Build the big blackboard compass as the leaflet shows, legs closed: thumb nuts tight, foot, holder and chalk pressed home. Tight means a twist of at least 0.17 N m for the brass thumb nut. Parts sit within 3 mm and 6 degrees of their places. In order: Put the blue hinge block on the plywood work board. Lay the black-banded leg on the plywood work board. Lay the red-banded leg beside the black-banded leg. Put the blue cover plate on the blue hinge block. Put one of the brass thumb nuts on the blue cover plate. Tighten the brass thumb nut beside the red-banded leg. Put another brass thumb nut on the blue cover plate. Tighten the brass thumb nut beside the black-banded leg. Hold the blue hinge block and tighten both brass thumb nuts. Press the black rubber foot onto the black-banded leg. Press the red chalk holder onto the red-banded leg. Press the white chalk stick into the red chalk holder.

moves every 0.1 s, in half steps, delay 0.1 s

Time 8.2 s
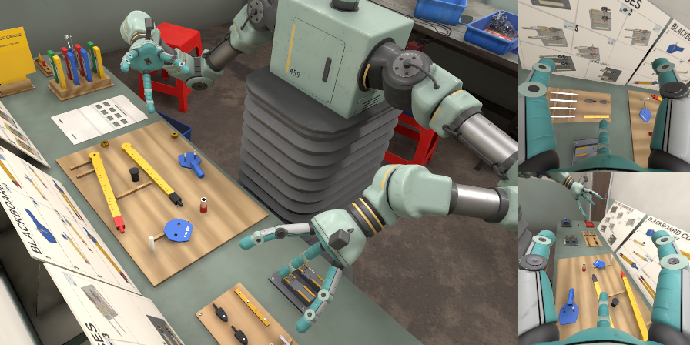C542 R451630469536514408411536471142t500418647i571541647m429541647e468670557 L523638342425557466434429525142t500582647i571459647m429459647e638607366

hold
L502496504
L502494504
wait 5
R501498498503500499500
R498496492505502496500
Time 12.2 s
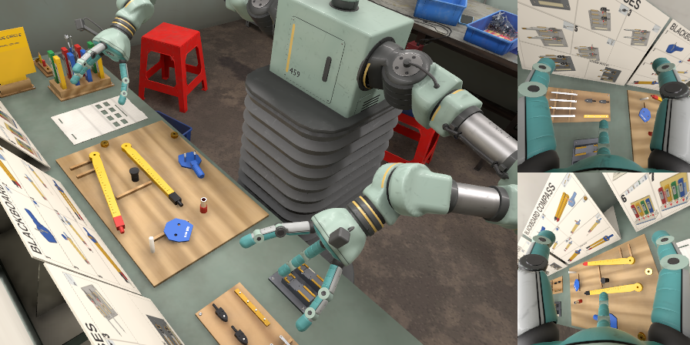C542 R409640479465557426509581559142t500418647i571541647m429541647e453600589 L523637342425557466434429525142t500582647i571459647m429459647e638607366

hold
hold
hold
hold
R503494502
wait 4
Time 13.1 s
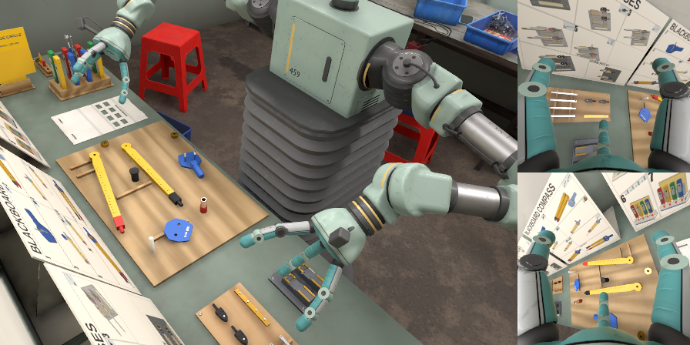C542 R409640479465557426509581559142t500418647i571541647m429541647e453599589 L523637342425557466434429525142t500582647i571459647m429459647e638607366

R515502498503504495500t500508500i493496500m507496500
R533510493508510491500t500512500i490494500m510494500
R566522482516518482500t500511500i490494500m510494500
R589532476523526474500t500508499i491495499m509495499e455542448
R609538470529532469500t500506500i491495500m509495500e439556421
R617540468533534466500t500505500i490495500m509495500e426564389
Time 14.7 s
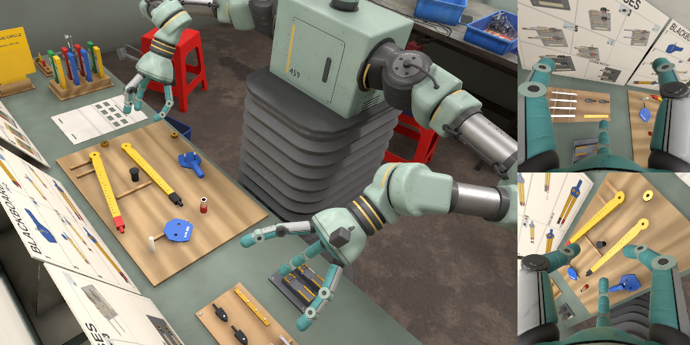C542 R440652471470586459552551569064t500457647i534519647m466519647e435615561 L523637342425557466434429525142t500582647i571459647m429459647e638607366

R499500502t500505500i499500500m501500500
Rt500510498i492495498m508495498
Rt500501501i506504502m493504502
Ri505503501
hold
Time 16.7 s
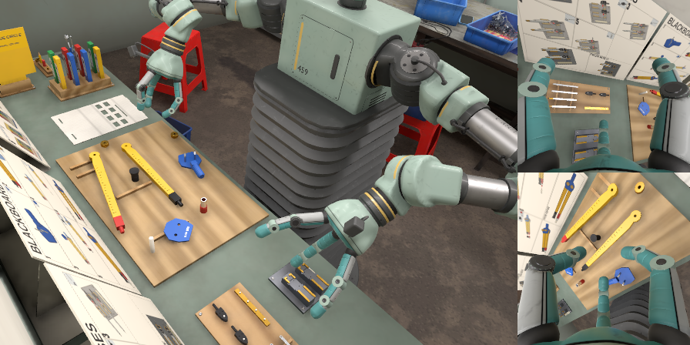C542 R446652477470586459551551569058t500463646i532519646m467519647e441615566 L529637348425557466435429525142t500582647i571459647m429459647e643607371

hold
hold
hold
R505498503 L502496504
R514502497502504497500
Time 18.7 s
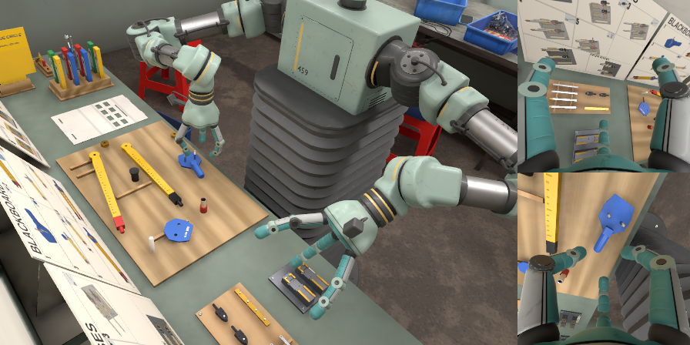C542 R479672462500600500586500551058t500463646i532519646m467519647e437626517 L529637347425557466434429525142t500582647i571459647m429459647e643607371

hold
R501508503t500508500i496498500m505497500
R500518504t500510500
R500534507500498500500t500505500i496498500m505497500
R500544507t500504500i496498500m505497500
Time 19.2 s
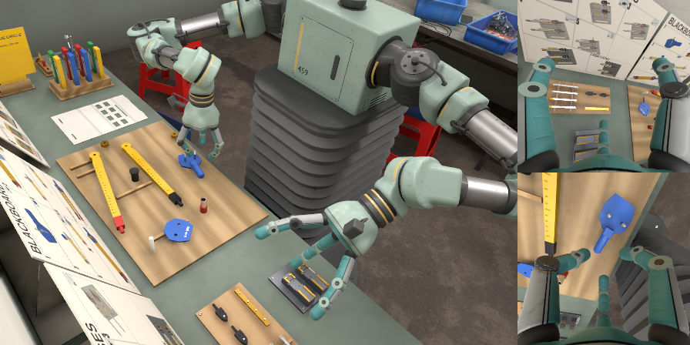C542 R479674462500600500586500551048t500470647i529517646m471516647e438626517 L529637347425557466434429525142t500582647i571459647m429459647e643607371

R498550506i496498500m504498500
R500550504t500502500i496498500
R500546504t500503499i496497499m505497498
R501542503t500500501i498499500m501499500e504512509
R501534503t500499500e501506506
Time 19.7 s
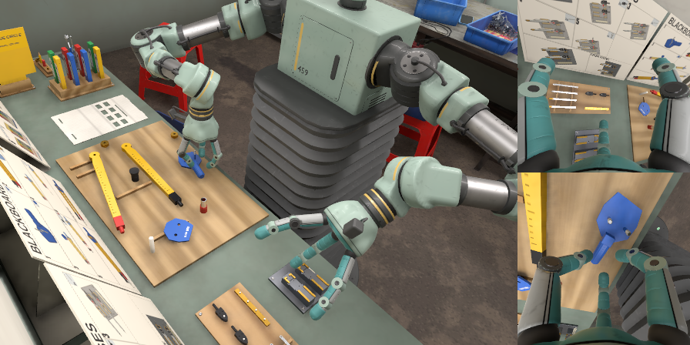C542 R479685463500600500585500552037t500474646i524514646m478513646e439633520 L529637347425557466434429525142t500582647i571459647m429459647e643607371

R499524502e500502504
R501514503
hold
R501500503
hold
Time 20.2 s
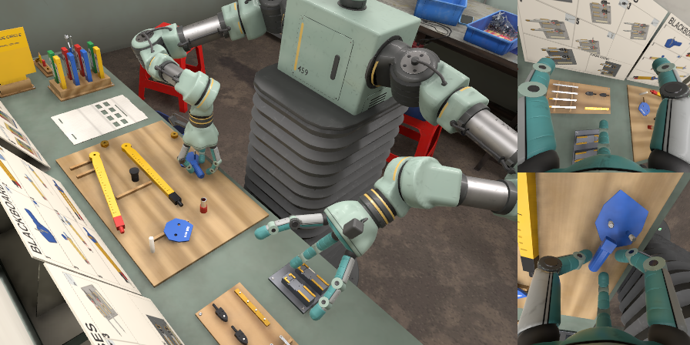C542 R479688463500600500585500552039t500472646i524514646m476513647e439633520 L529637347425557466434429525142t500582647i571459647m429459647e643607371

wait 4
R500496504
hold
hold
R501498503
hold
hold
R501500503
R501504503
R501508503
R499512502
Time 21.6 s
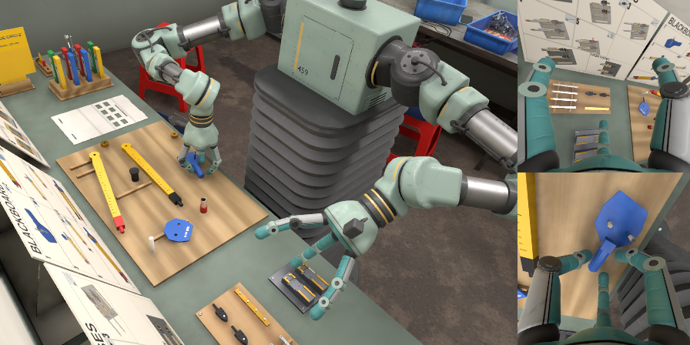C542 R479689463500600500586500552039t500472646i524514646m476513647e440634521 L529637347425557466434429525142t500582647i571459647m429459647e643607371

R499512502
R499512502
R501510503
R501510503
R501498503
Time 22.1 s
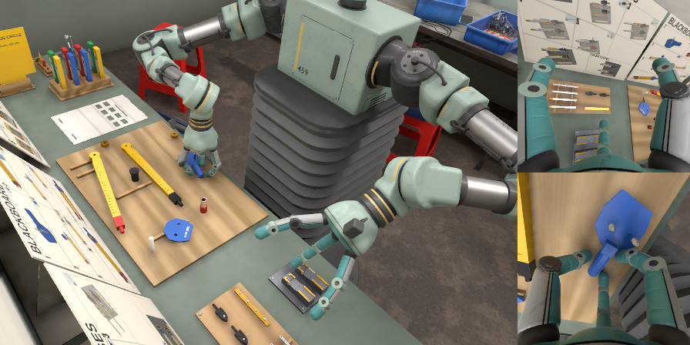C542 R479691463500600500585500552038t500472646i523514646m477513647e440635521 L529637347425557466434429525142t500582647i571459647m429459647e643607371

Rm499501500
hold
hold
hold
Ri501499500
Rt500502500i499498500m502499500
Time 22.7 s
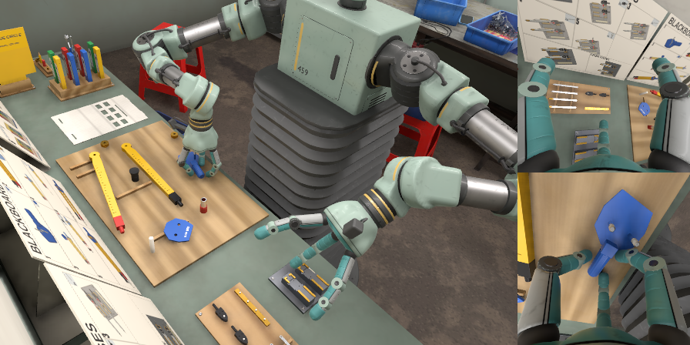C542 R479691463500600500586500552039t500472646i523514646m476514646e440635521 L529637347425557466434429525142t500582647i571459647m429459647e643607371

Rt500510500i492494500m509495500
R501498503t500504499i495497499m505497499
Rt500510496i486492494m514492494
Rt500516491i480488487m521488487
Rt500519490i479487486m521487486
Rt500521490i485488490m515487490
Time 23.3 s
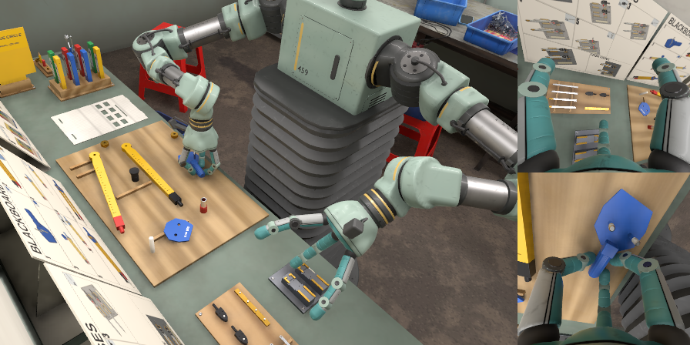C542 R479691463500600500585500552018t500479645i512509643m488509643e440635521 L529637347425557466434429525142t500582647i571459647m429459647e643607371

R501492503t500521490i493488495m506488495
R501482503m505488496
R501460503i494487494m505487495
R503436499
R512424489500494500500t500521489i494485493m504486494
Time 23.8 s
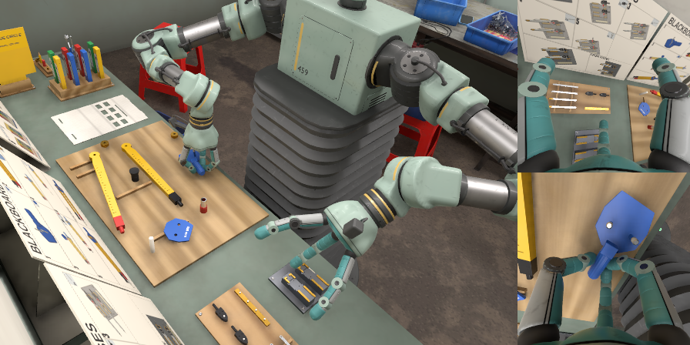C542 R479689463500600500585500552012t500479645i507508641m493508641e440634521 L529637347425557466434429525142t500582647i571459647m429459647e643607371

R529426473500488500500
R550446451500480500500i495485494m503486495
R567468431500474500500
R579486420501470498500t500521489i496485494m502486495
R584496416501468498500t500519491i487489491m512490491
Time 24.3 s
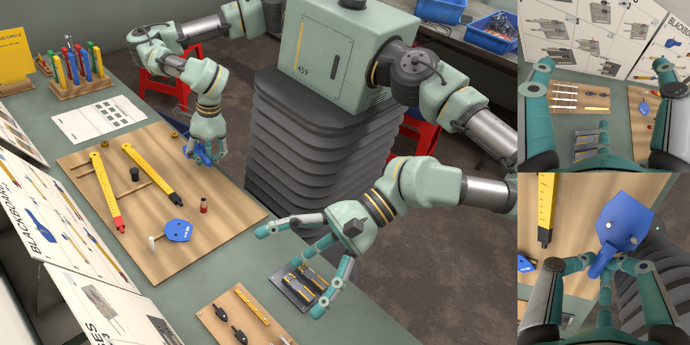C542 R486677456500600500580501559012t500479645i507507642m493508641e440626508 L529637347425557466434429525142t500582647i571459647m429459647e643607371

R574510428498472499500
R559528445498476499500
R535546468
R517560485e515524488
R507560497e509524501
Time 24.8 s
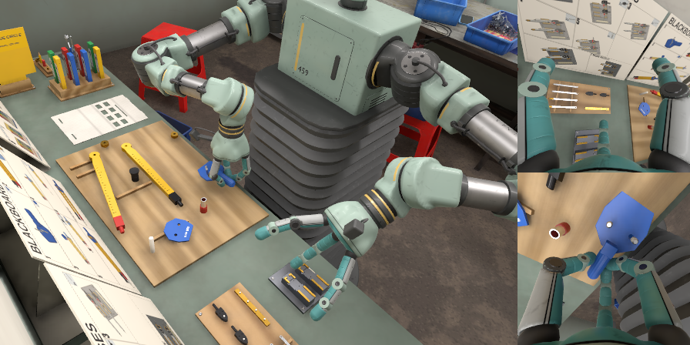C542 R500681441500600500567500574011t500479645i506508642m494508641e449630488 L529637347425557466434429525142t500582647i571459647m429459647e643607371

R501552503e506522506
R501536503
R501520503
R501508503
hold
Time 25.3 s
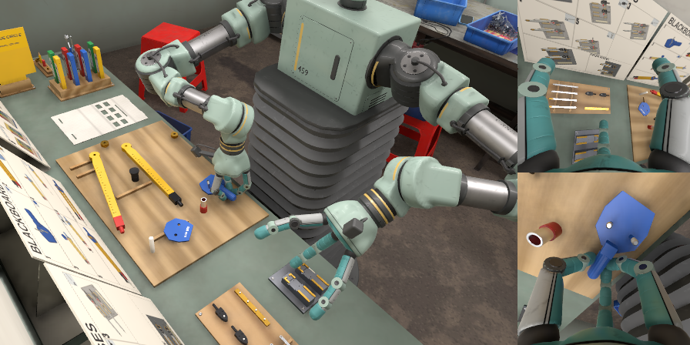C542 R501690441501600500567500574011t500479645i506508641m494508641e449633489 L529637347425557466434429525142t500582647i571459647m429459647e643607371

hold
R498498503500498500500
hold
hold
R501498503
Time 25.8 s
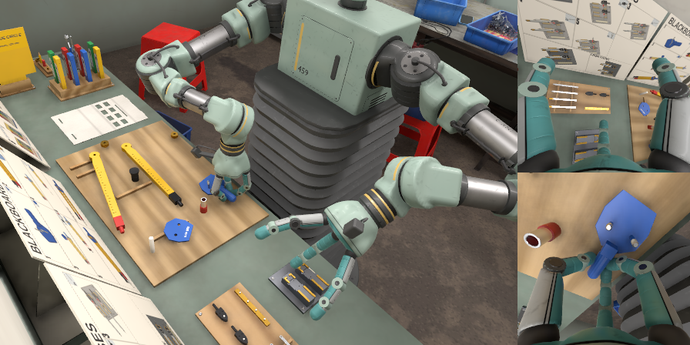C542 R500691441500600500567500575011t500479645i506508641m494508641e449633489 L529637347425557466434429525142t500582647i571459647m429459647e643607371

Rt500518491i490490491m510490492
Rt500510495i499496497m501496498
Rt500498500i512503504m488503504
Rt500492501i518507505m482507505
Rt500491501i520507505m480507505
Rt500493501i515505503m487505503
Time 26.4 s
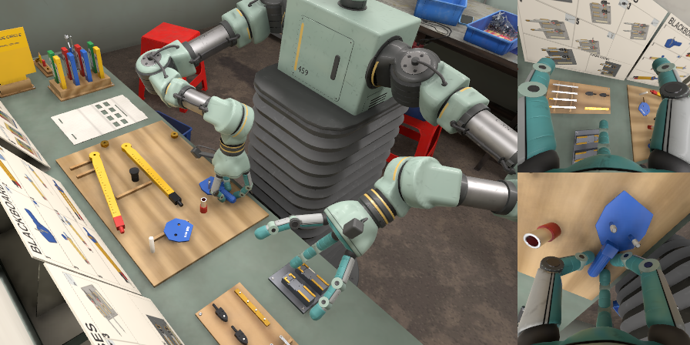C542 R500691441500600500567500575030t500474646i518512645m482512645e449633489 L529637347425557466434429525142t500582647i571459647m429459647e643607371

Rt500498500i505502501m495501501
hold
R499494502t500501500i500499500m501499500
R499486502m501500500
R499466502
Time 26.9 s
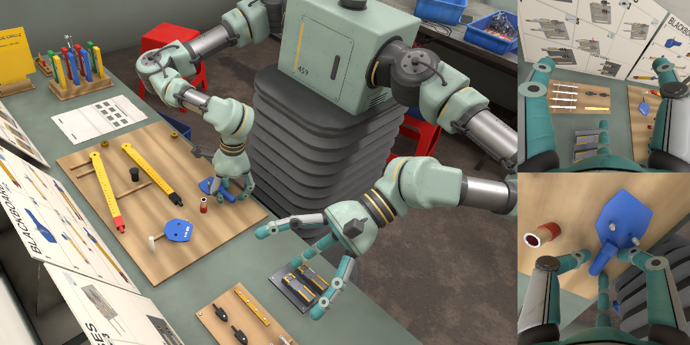C542 R500690441500600500567500575044t500470646i526515647m474515647e449633489 L529637347425557466434429525142t500582647i571459647m429459647e643607371

R500438504
R491416506i499500500
R474412514500502500500
R449426525500504500500
R419452539500506500500
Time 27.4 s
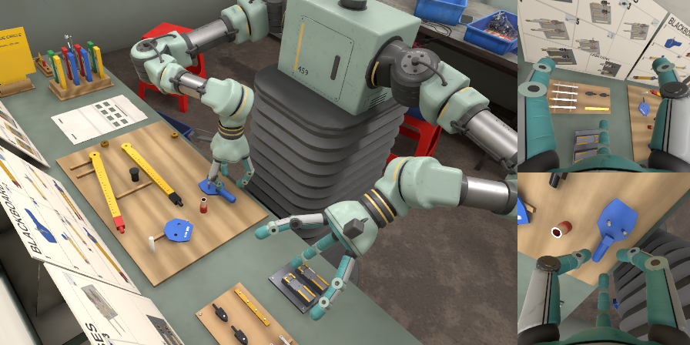C542 R497676442500600500567500574043t500471646i526515646m474515647e445623490 L529637347425557466434429525142t500582647i571459647m429459647e643607371

R395476550500506500500
R382490555500506500500
R376496557500506500500
R375498556500506500500
R376498557500506500500
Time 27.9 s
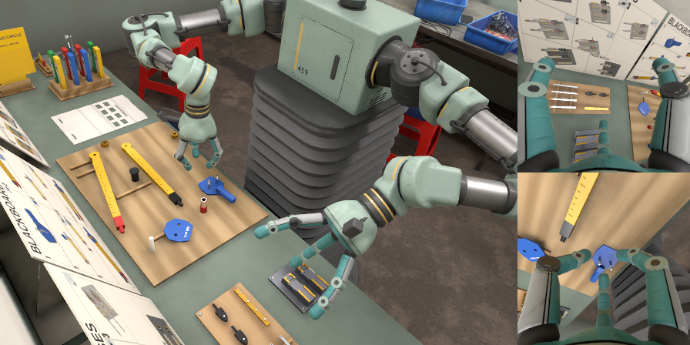C542 R476673451501600500570500571043t500471646i525515646m474515647e437618507 L529637347425557466434429525142t500582647i571459647m429459647e643607371

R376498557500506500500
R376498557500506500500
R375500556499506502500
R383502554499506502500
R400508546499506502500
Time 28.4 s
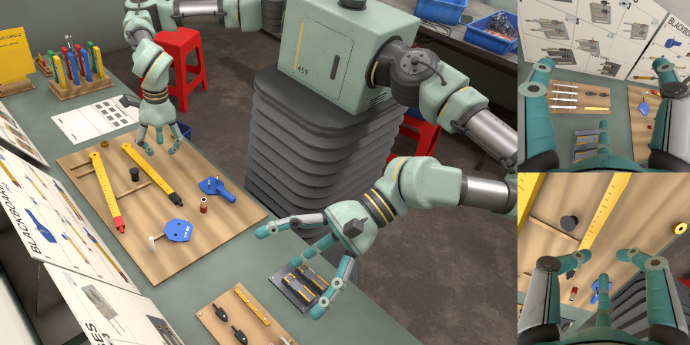C542 R448674464501600499573500568043t500471646i525515646m474515647e434613533 L529637347425557466434429525142t500582647i571459647m429459647e643607371

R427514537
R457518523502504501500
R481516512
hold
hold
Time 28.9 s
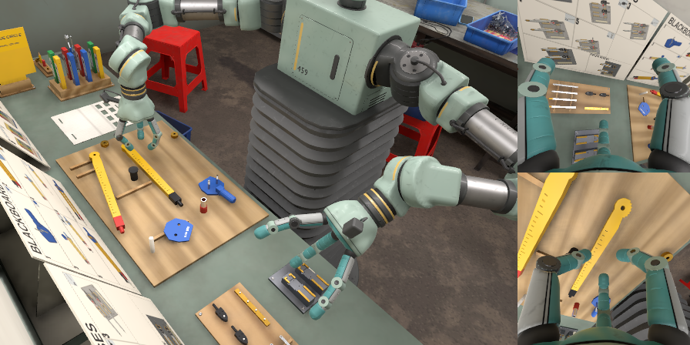C542 R438677469501600500575500566043t500471646i525515646m474515647e434613539 L529637347425557466434429525142t500582647i571459647m429459647e643607371

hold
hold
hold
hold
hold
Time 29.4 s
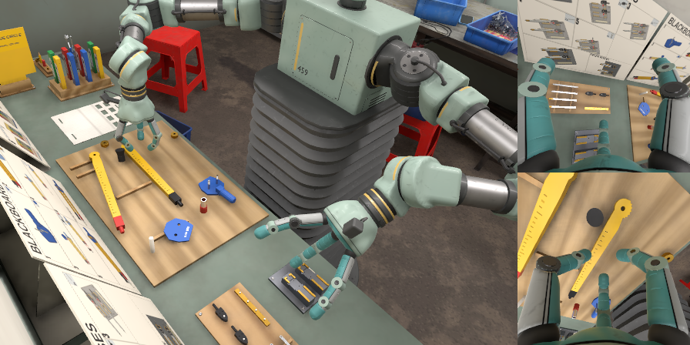C542 R438677469500600500575500566043t500471646i525515646m474515647e434614539 L529637347425557466434429525142t500582647i571459647m429459647e643607371

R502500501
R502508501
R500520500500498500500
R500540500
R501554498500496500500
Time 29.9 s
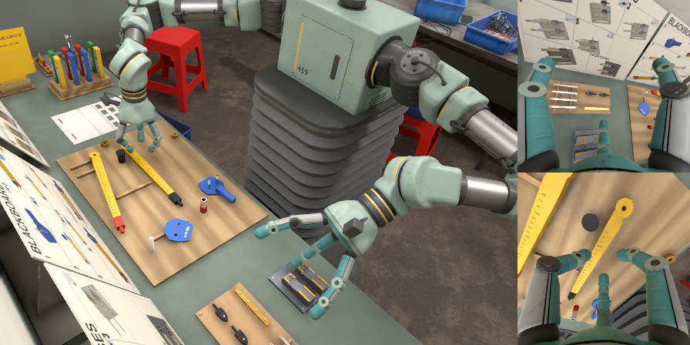C542 R438680468500600500575500566043t500471646i525515646m474515647e434615538 L529637347425557466434429525142t500582647i571459647m429459647e643607371

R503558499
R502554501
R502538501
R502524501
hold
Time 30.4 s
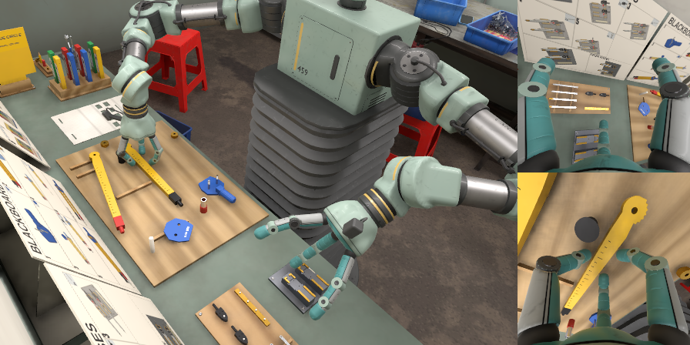C542 R438690468500600500574500567043t500471646i525515646m474515647e435620538 L529637347425557466434429525142t500582647i571459647m429459647e643607371

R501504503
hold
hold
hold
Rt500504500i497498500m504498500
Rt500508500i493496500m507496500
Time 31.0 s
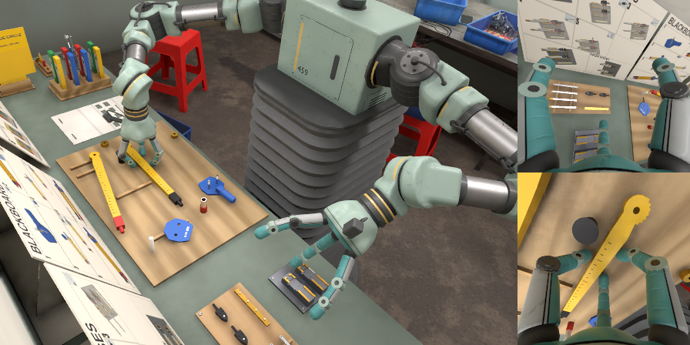C542 R438691468500600500574500567042t500471646i525515646m475515647e435621538 L529637347425557466434429525142t500582647i571459647m429459647e643607371

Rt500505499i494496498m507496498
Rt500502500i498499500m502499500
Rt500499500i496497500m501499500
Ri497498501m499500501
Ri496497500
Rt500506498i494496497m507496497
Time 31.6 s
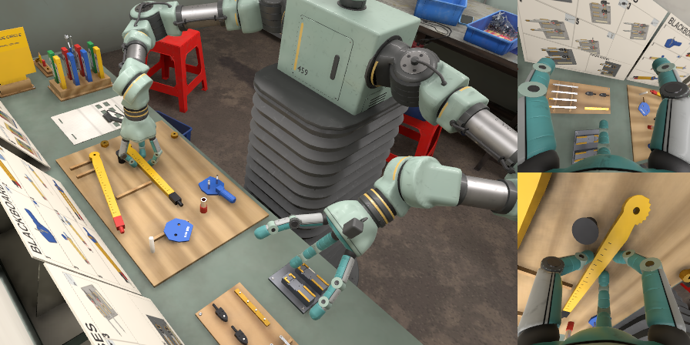C542 R438691468500600500574500567032t500474647i519512647m479512647e435621538 L529637347425557466434429525142t500582647i571459647m429459647e643607371

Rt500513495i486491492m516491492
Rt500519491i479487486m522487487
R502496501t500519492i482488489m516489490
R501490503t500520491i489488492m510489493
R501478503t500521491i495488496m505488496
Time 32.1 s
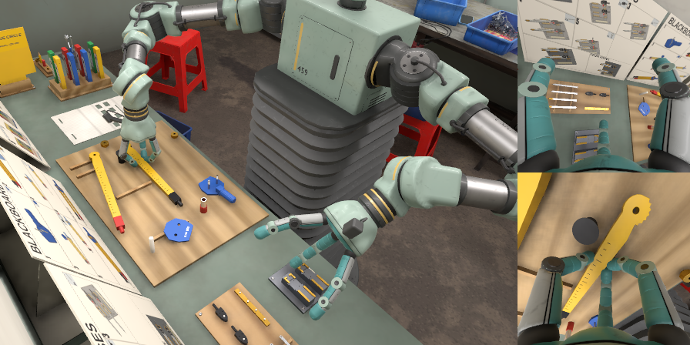C542 R438691468500600500574500567016t500477646i507510641m492510642e435621538 L529637347425557466434429525142t500582647i571459647m429459647e643607371

R501452503t500519492i497487496m505487496
R502428501498498499500
R507414500498486499500t500519491i498486495m504486494
R513418501500470500500t500519491i499486496m502487495
R526440500500442500500t500518492i501487497m501487496
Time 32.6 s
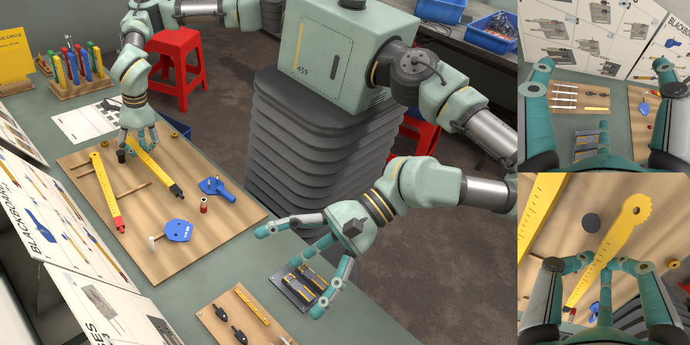C542 R439678468500600499569500572015t500476646i507509642m492509643e434614538 L529637347425557466434429525142t500582647i571459647m429459647e643607371

R533464500500420500500i502487498m499487497
R540484500500402500500
R542492498500396500500i503487498m498487497
R544498497500392500500
R544498497498392499500i504488499m497488498
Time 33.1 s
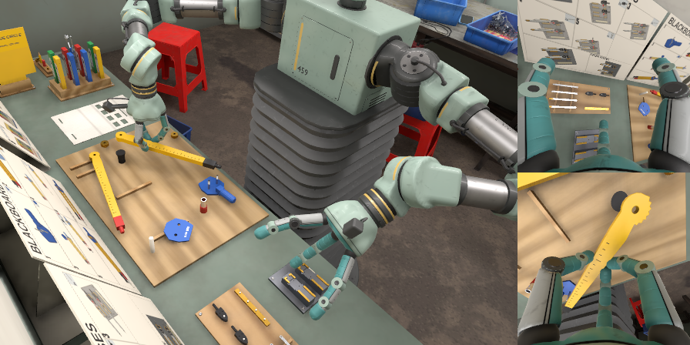C542 R445674467500600500519500598016t500475647i508509643m491508643e433609537 L529637347425557466434429525142t500582647i571459647m429459647e643607371

R546498498498392499500
R544496497498392499500
R546496498500392500500t500518492i504488499m497488498
R544496497500392500500m496488498
R544498497500392500500i505489499
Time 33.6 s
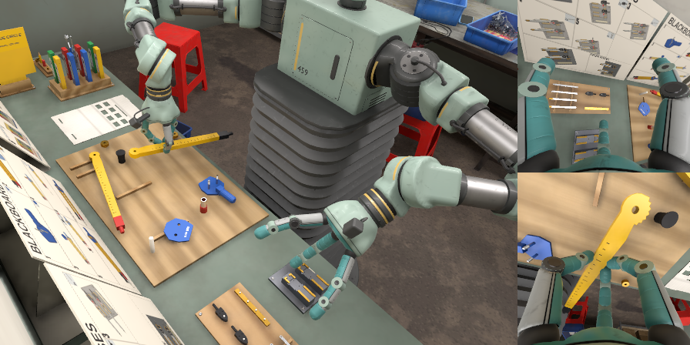C542 R455674466500600500444500583016t500475647i508509643m491508643e433605533 L529637347425557466434429525142t500582647i571459647m429459647e643607371

R543498499498392499500
R543498499498392499500
R546496498498392499500
R544496497500392500500
R544496497500390500500
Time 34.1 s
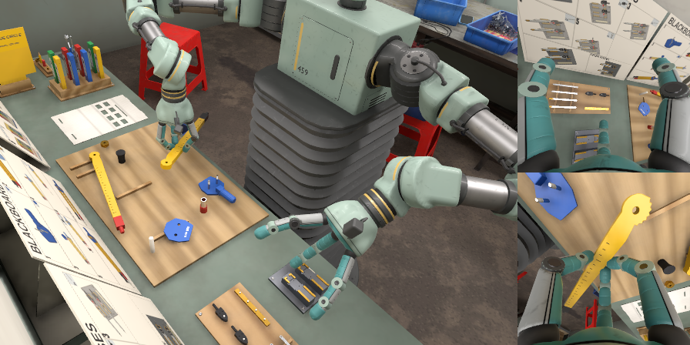C542 R464674465501600499402501519016t500475647i508509643m491508643e433601528 L529637347425557466434429525142t500582647i571459647m429459647e643607371

R544498497500390500500
R543498499500392500500
R542502501500400500500
R536506499500410500500
R528518501500434500500
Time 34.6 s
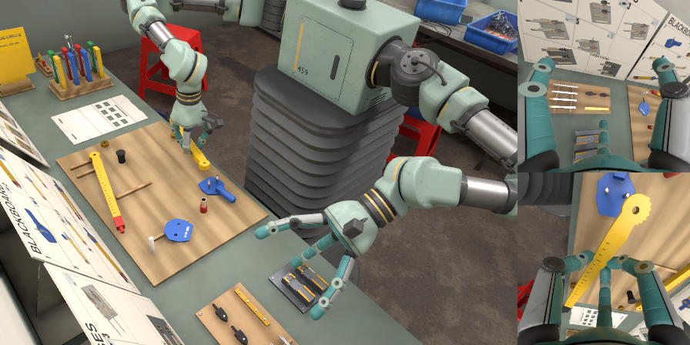C542 R473674464500600500416500445016t500475647i508509643m491508643e433596521 L529637347425557466434429525142t500582647i571459647m429459647e643607371

R519526500500456500500
R509528501
R503524502500492500500
hold
hold
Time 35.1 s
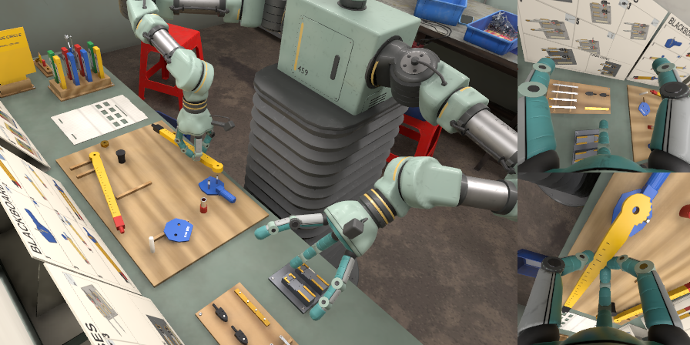C542 R476680464501600500433501426016t500475647i508509643m491508643e434597516 L529637347425557466434429525142t500582647i571459647m429459647e643607371

hold
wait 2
R500496500503498502500
R500494496510496504500
R500494493516496505500
R500500493
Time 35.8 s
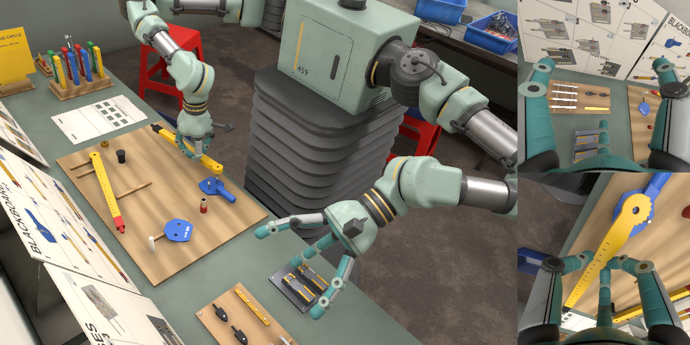C542 R476680464499600503434502425016t500475647i508509643m491508643e434597514 L529637347425557466434429525142t500582647i571459647m429459647e643607371

R499506497
R499510502
R500512504
R500510504
R501510503
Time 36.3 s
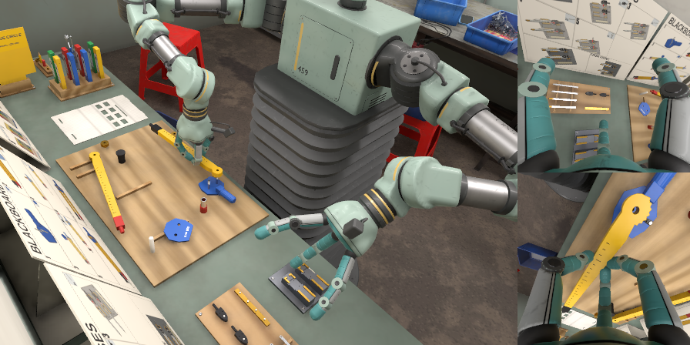C542 R475682463498600507434504425016t500475647i508509643m491508643e435598510 L529637347425557466434429525142t500582647i571459647m429459647e643607371

R502510501
R502512501
R501512503
R501512503
R501510503
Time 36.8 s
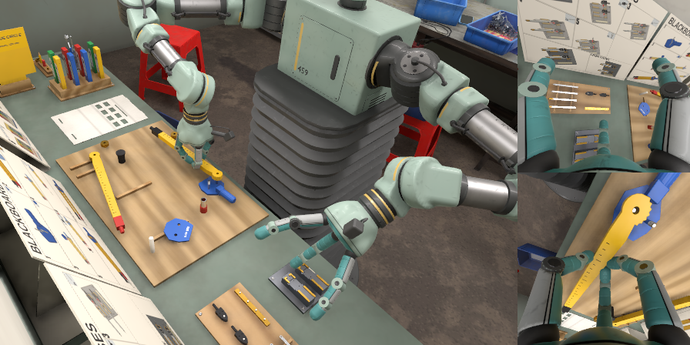C542 R476684463498600507434504425016t500475647i508509643m491508643e435599509 L529637347425557466434429525142t500582647i571459647m429459647e643607371

R501510503
R501510503
R501512503
R501512503
R501512503t500519491i504488499m498488497
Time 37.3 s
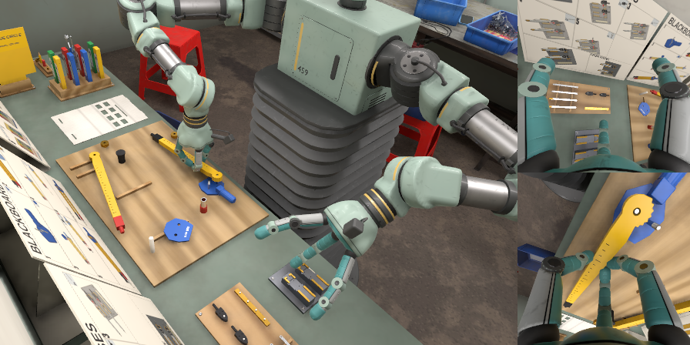C542 R476687463498600507434504425017t500475647i508509643m490508643e435601509 L529637347425557466434429525142t500582647i571459647m429459647e643607371

R501498503
hold
hold
hold
hold
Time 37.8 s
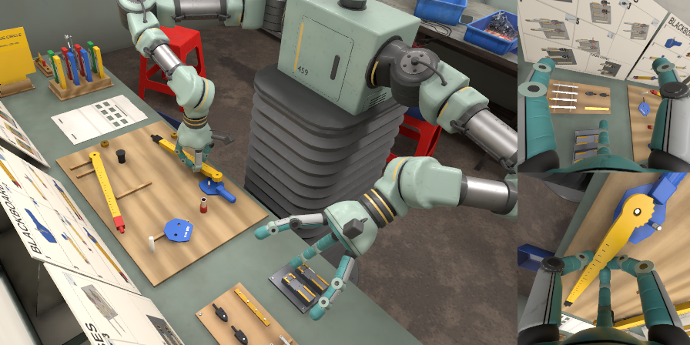C542 R476687463498600507434504425017t500475646i508509643m490508643e435601509 L529637347425557466434429525142t500582647i571459647m429459647e643607371

hold
Rt500521490i503487498m501486496
R499498502i503486498
R497498501502498501500t500522489
Rm500486496
R500498500
R502498504
Rt500521490i504487498
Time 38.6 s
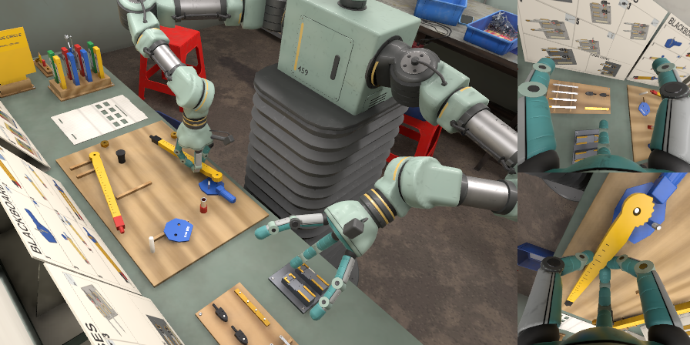C542 R475687463498600508435505424016t500475646i508508643m490508643e436601508 L529637347425557466434429525142t500582647i571459647m429459647e643607371

R501498506
R500498504
hold
R499500502
R499504502
R499508502
R501512503498500499500
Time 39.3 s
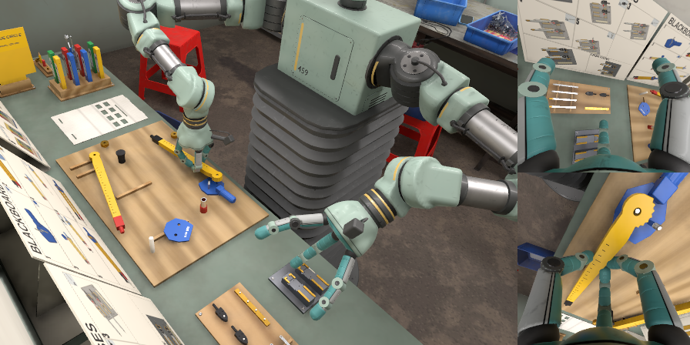C542 R475687463498600508435505424016t500475646i508508643m490508643e435601508 L529637347425557466434429525142t500582647i571459647m429459647e643607371

R501496503500500500500
R501494503
hold
hold
hold
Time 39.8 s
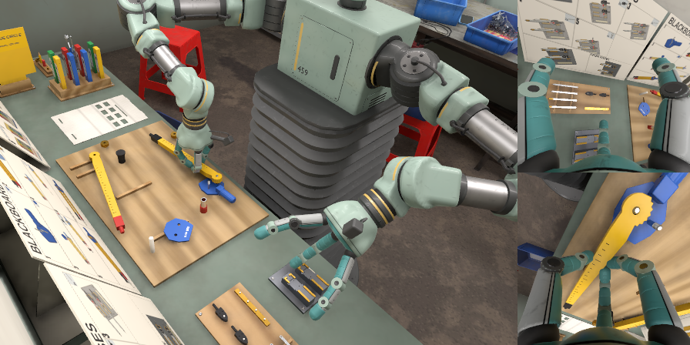C542 R475688463498600508435505424016t500475646i508508643m490508643e435601508 L529637347425557466434429525142t500582647i571459647m429459647e643607371

hold
hold
R501498503499500502500
R499498502499502502500
hold
R502498501
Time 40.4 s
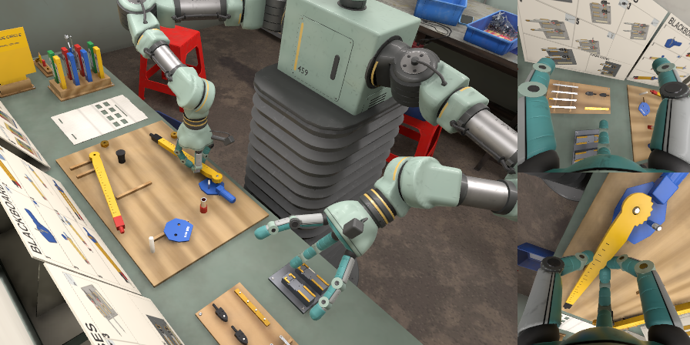C542 R475688463498600508434504425016t500475646i508508643m490508643e436601508 L529637347425557466434429525142t500582647i571459647m429459647e643607371

R503498502
R504498505
hold
R498498506
hold
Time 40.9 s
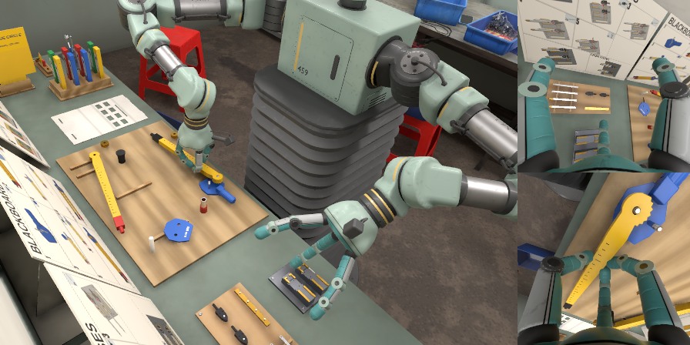C542 R476688463497600507434504425016t500475646i508508643m490508643e436601508 L529637347425557466434429525142t500582647i571459647m429459647e643607371

R496498502
R498500499
R500502500
R502506501498500499500
R502510504497500498500
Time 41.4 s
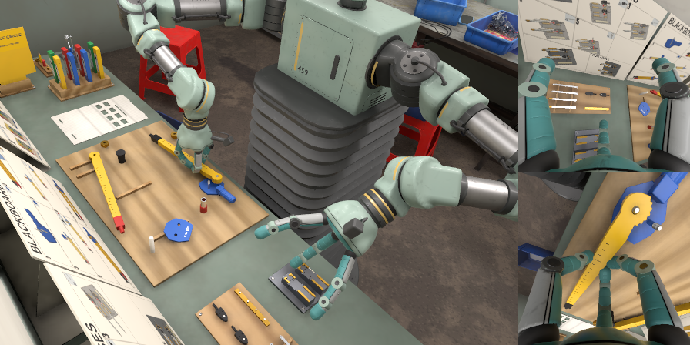C542 R475688463498600507434504425016t500475646i509508643m490508643e436602508 L529637347425557466434429525142t500582647i571459647m429459647e643607371

R500510504
R500506504497500498500
hold
hold
hold
